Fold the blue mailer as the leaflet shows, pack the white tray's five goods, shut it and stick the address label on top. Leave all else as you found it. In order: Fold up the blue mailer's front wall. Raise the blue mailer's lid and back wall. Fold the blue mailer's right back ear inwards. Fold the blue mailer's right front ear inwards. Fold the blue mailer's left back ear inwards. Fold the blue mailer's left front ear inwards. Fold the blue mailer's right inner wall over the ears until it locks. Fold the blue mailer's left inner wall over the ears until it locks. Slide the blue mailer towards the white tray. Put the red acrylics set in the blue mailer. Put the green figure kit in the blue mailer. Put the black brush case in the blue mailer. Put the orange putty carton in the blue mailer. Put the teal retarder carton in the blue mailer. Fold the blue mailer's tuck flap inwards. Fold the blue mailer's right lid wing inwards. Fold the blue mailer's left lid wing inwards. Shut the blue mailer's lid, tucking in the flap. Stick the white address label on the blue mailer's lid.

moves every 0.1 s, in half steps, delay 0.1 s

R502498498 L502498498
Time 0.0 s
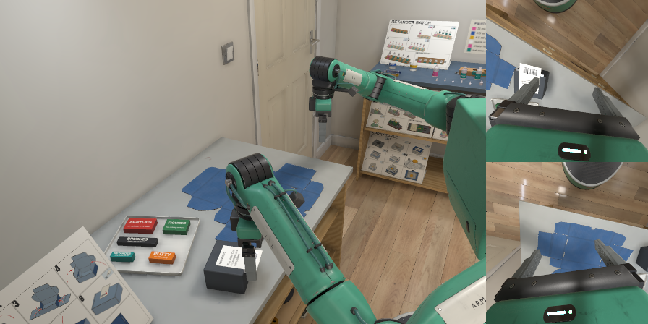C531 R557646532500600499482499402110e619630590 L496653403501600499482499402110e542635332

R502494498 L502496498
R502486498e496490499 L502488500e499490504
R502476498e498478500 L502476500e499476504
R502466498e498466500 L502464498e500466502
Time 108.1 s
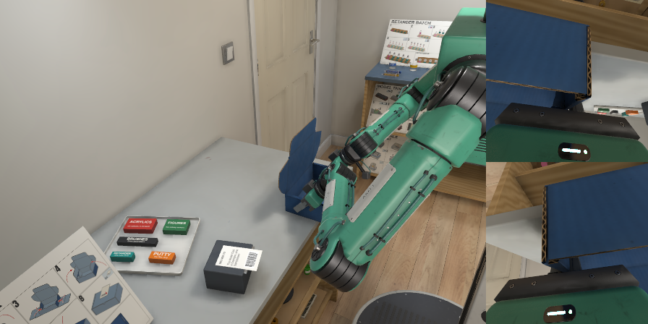C531 R563700551446576535445500417009e661644593 L533700504446577536446501416009e540650395

L496530497498498502505
L497528495
hold
hold
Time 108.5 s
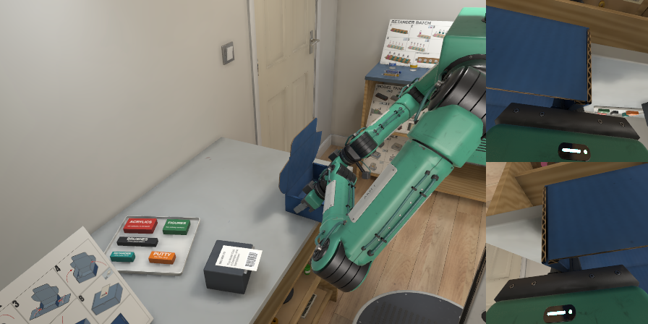C531 R563700551446576535445500417009e661644593 L533701504447577535445500416010e540651395

hold
L498530500
L498536500
L498538498493498505500
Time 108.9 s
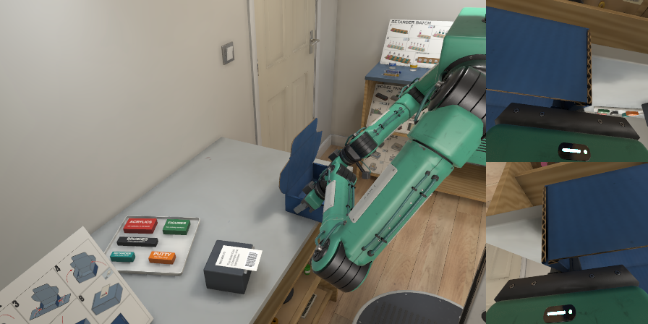C531 R563700551446576535445500417009e661644593 L534701504447577535445500416010e541651395

L497536495488498510514
L495534495490498511505
hold
hold
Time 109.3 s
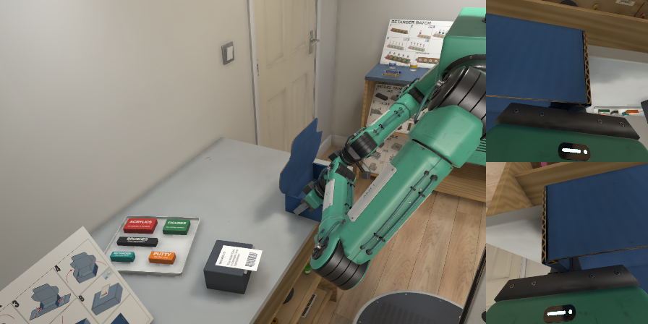C531 R563700551446576535445500417009e661644593 L534702503447579530445495417015e540651397

L496528501
L497518504509496507500
L497506506514496504500
L497498506512498504500
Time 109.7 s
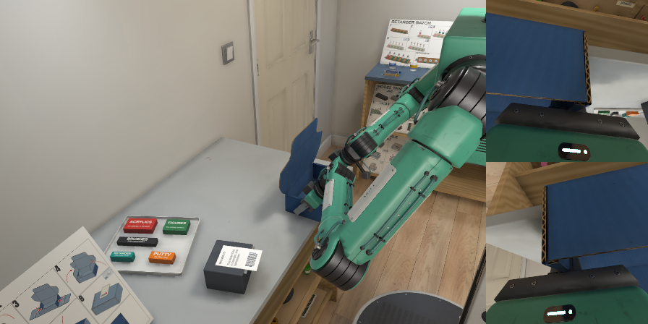C531 R563700551446576535445500417009e661644593 L534702503449579532445499416015e540651396

L497490504e501498496
L498492502505498507500e498498500
L500496502
hold
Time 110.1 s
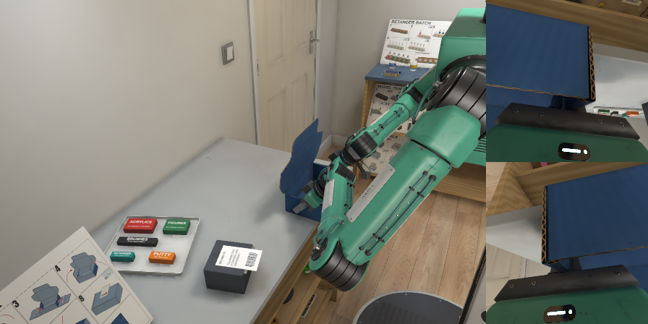C531 R563700551446576535445500417009e661644593 L533701504447577534446500416015e540651396

hold
hold
R504504501 L502498500500500500485
R498498500 L496498497
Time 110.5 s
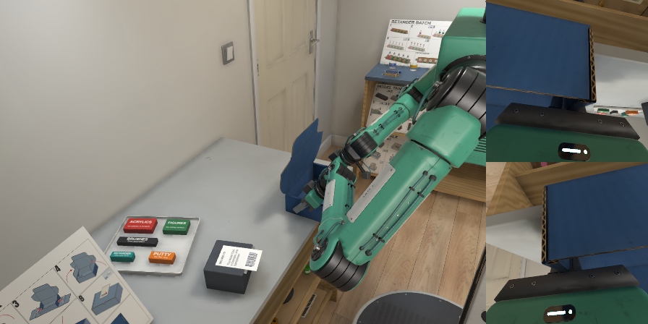C531 R563700551446576535445500416009e661644593 L533701504446577535446500416011e540651396

R475496494e472500496 L475498492
R451496487e449504487 L452498485500498502500
R440498481e444508480 L440498481
R440498481e445508478 L440500481
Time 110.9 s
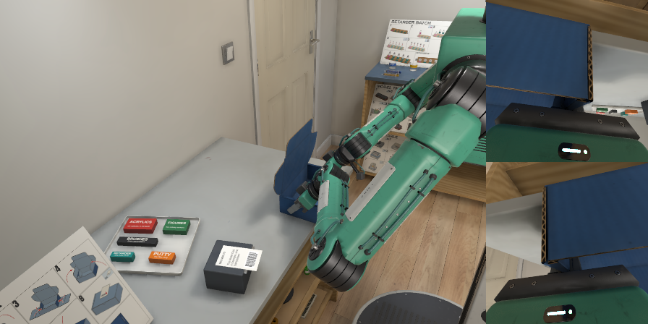C531 R554700549446576535446500416009e653645590 L525700502446577534446500416009e537647392

R440496483500498500500 L440498481
R442496483 L442498481500498502500
R442498483 L442498481
R445498486 L444498484500498502500
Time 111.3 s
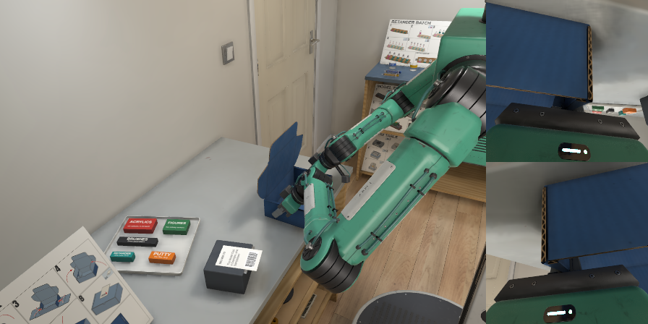C531 R541700545445576534446500416009e642646585 L512700498446577534447500416009e534643388

R467498491 L465498489
R492498497500500500517 L491498495500498502517
R504498501
hold
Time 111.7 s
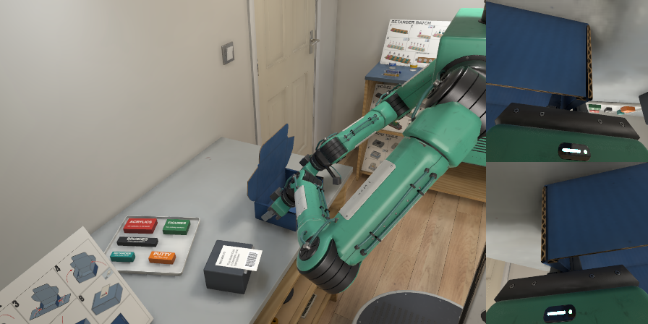C531 R536700544445576534446500416026e638647583 L507700497445577534447500415026e533641387

hold
hold
hold
hold
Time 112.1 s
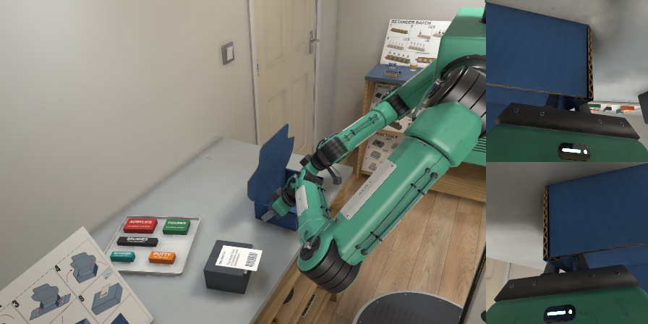C531 R536700544445576534446500416026e638647583 L507700497445576534447500415026e533641387

hold
hold
R502498498
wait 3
R509468495e495488509 L509464495e488486496
R515438492e493482517 L516430490e482474487
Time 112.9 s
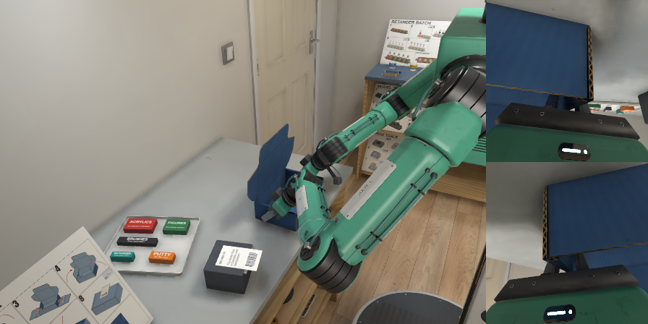C531 R537697543445577534446500416026e638646584 L507698497445576534447500415026e532640387

R519426493 L517418482
R527432496500500498500 L512422471500498498506
R545440513499500496500 L495436437497488492500
R564454534495500493500e544472545 L480456404496476485508e493448434
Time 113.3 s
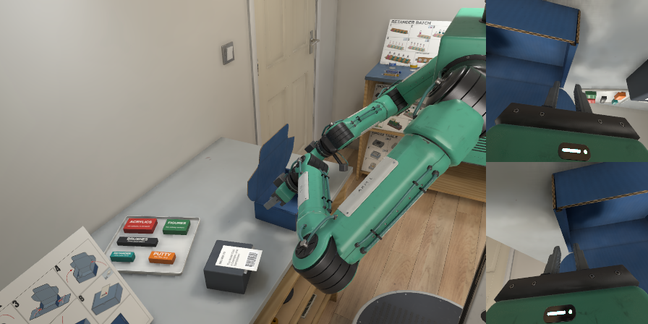C531 R543683544446577534447500415026e640642589 L509682489446578531450501413032e529633379

R582474550494500489500e565466554 L470470385496470483500e499438421
R590490560494500487500e581464554 L465478378497470481505e506434416
R594498564492502489500e590460551 L463484375497470481500e510430419
R594498564492502489500e594452548 L463484377497470481506e513424425
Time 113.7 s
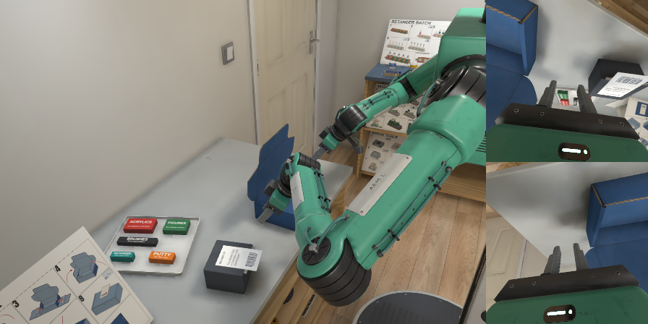C531 R561679555453583529447500415026e657634600 L501677463452586518471504404043e530619361

R593500566492500487500e597446544 L463484377495470481500e516420430
R593500566492500487500e596440538 L463484377495470481506e520418434
R593500566494502489500e594434534 L463482377497470481500e523416441
R594498564494500489500 L463482377496470483505
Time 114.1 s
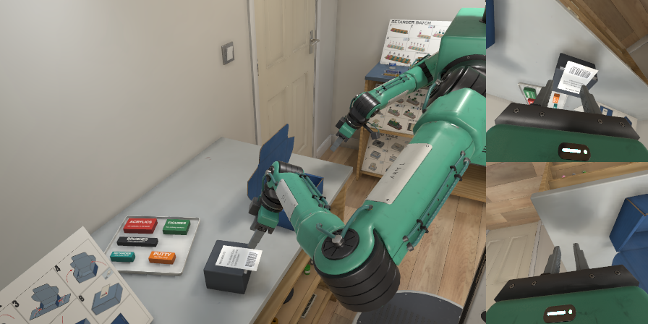C531 R582679570461589525446500416026e679621609 L493673436462592505494503400055e535600346

R594498564492500487500 L465482378496470483500
R588496561492500487500 L468482384496472483500
R553496536 L482488431497482490500
R518498513 L494496475
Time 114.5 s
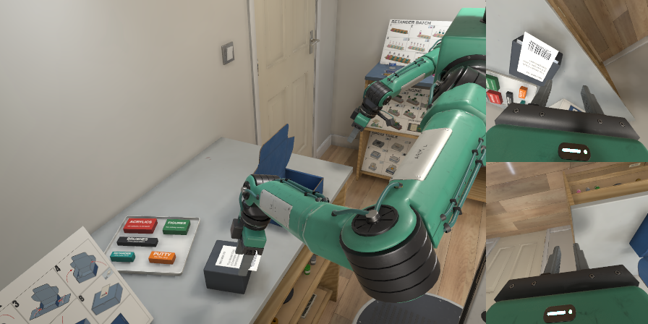C531 R598678581468593520447500415026e696607612 L486670414472596497513501401060e540585338

hold
hold
R502500498
hold
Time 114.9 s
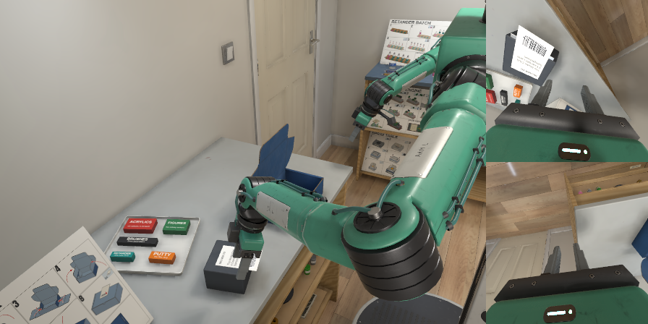C531 R598679581468593520447500415026e696607612 L486671414472596496513500401060e540585338

L506496499
hold
hold
hold
B499502497
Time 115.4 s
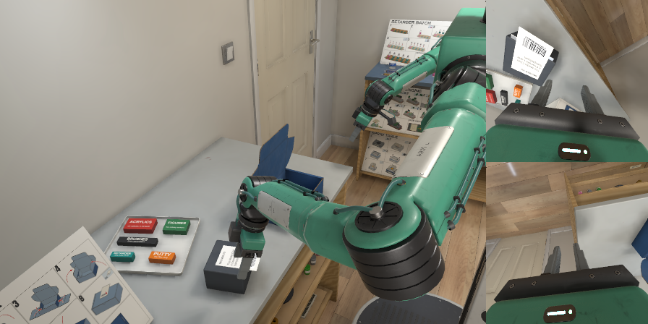C531 R598679581468593520447500415026e696607612 L486670414472596496513500401060e540585338

B498508489
B496517477
B494526465
B491534453
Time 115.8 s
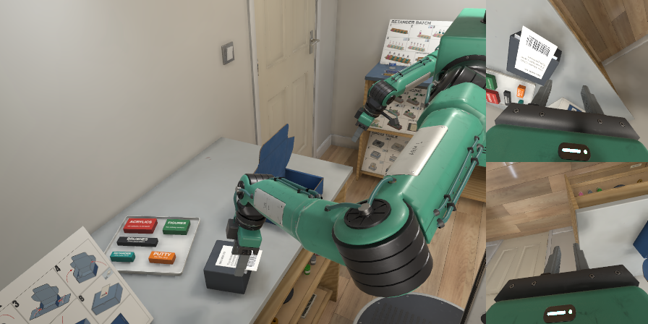C531 R603679579469593521443500418026e704607602 L483670418472596497509500400060e530585339

B490541443
B489547436
B489551430
B488555425
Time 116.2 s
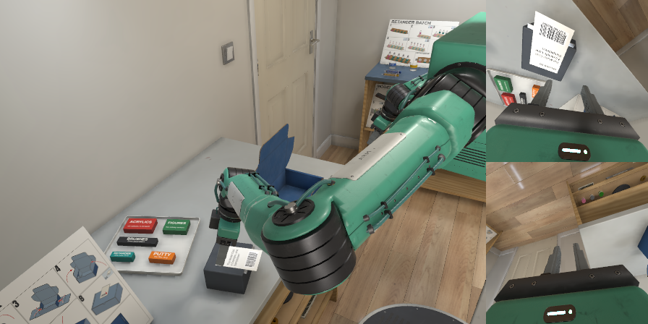C531 R618679567473593527429500430026e722607571 L471670430472596503491500400060e502585344

B488556423
B488556423
B489554426
B489552429
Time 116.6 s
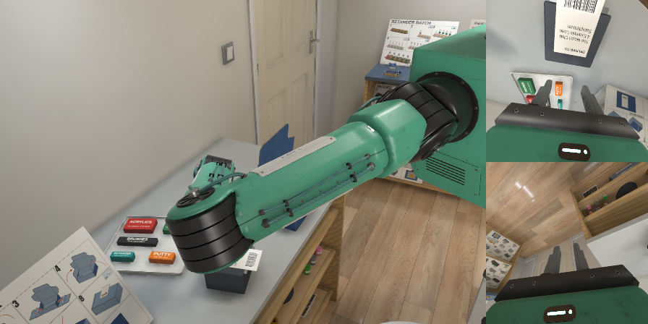C531 R633679549480593532415500448026e736607529 L459670449474596509468500405060e470585359

B490547436
B491541444
B492533454
B493525465
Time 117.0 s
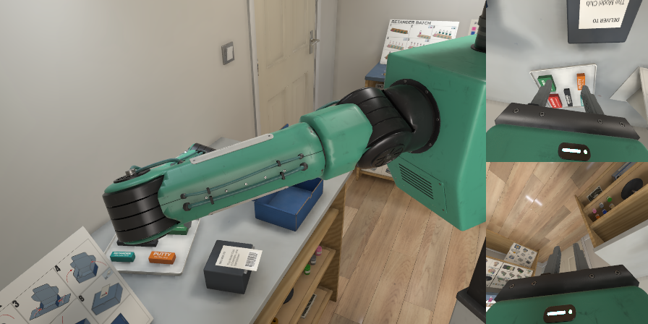C531 R642679532487593535407500464026e740607496 L453671466476596514451500413060e448585374

B495517477
B498508489
hold
hold
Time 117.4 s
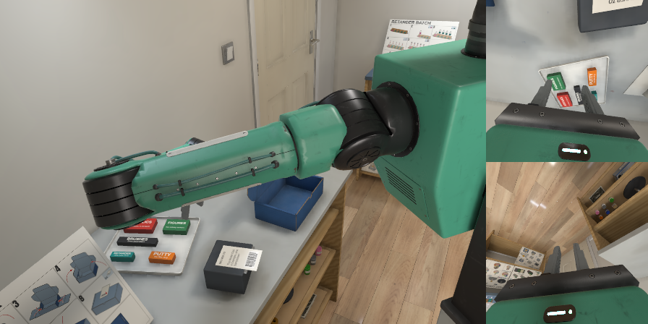C531 R645679526489593536405500470026e740607487 L452670471477596515446500416060e443585379

hold
hold
hold
hold
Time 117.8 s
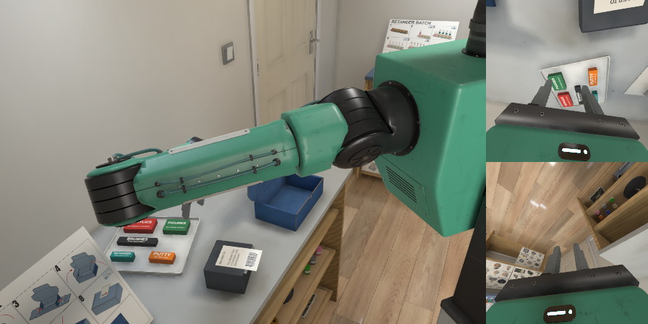C531 R645679527489593536405500470026e740607487 L452670471476596515446500416060e443585378

hold
hold
L462508525500488500503
L424520550500474500504
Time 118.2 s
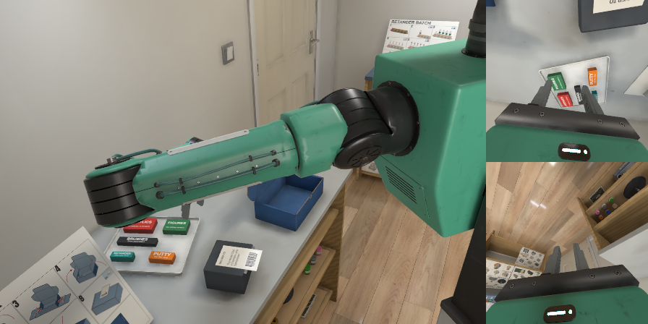C531 R645679527489593536405500470026e740607487 L451671472476596515447500415062e443587380

L408526561500470500500
L408526561500470500500
L408524561500470500500
L410522560500470500504
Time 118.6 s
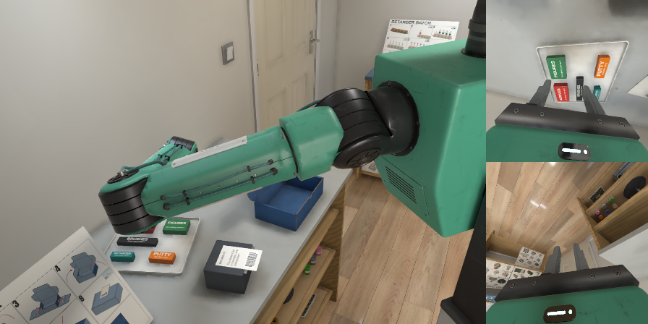C531 R645679527489593536405500470026e740607487 L431677485474596509467500405064e445602392

L411526554502470502500
L412534548502472502500
L423542529500484502500
L436544509
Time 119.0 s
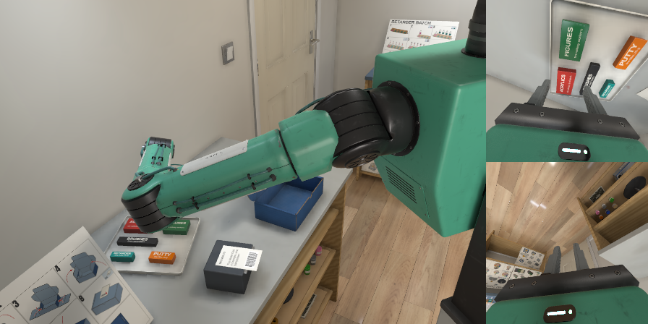C531 R645679527489593536405500470026e740607487 L412684497473596503487500401068e449612408

L444548496
L451546491
L469530491
L490508497
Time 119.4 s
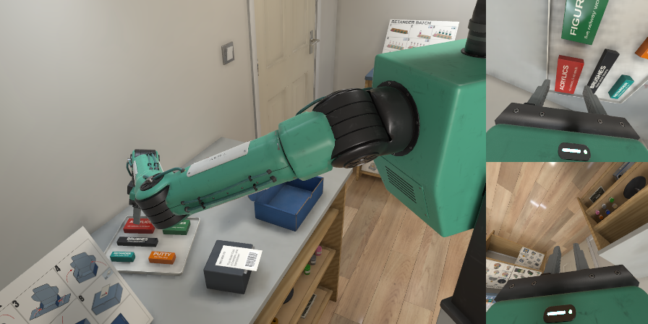C531 R645679527489593536405500470026e740607487 L400694497473596503488500401068e451616413

hold
hold
hold
hold
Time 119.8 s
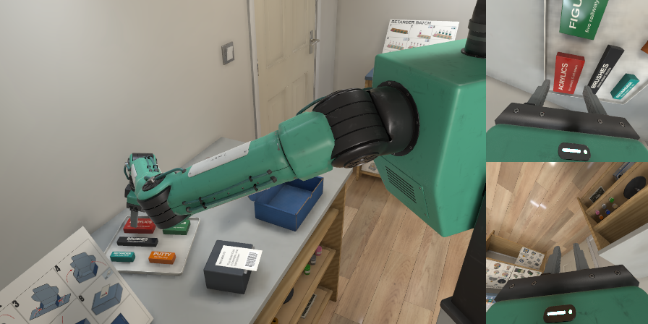C531 R645679527489593536405500470026e740607487 L400694497472596503488500401068e451616413

L500498500
hold
hold
hold
L498518502e505504519
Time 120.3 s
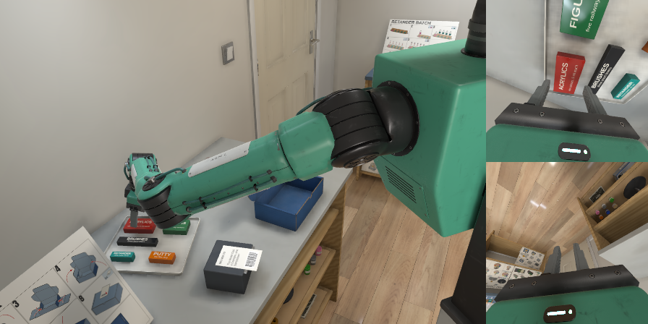C531 R645679527489593536405500470026e740607487 L399694497472596503488500401068e451616413

L495540503500498500500
L498544502
L500536498500500500500
L502520498
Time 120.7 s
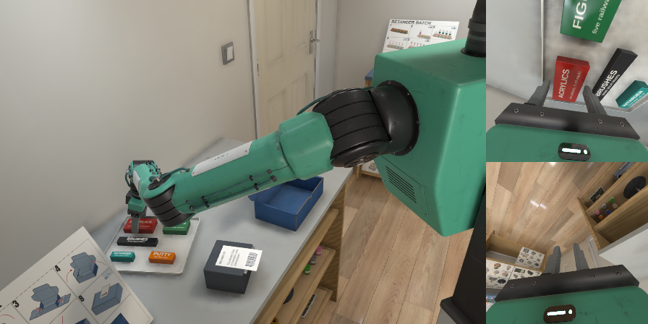C531 R645679527489593536405500470026e740606487 L398703498473596503488500401068e454619418

L502504498500500500481
hold
L502496500
L502498500
